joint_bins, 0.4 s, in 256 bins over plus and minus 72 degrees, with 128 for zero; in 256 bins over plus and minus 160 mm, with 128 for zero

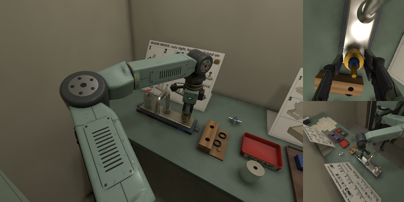R joints -70 108 88 102 72 89 -133, 699 145 73, 0 0 -100, 98 19 0, 48. Torso joints 583. Base. Head 31 40. Camera 229 44 523, 66 40 -64, 52 -86 0

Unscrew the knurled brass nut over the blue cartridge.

128 121 123 128 133 134 208 102 128 128 128 128 128 128
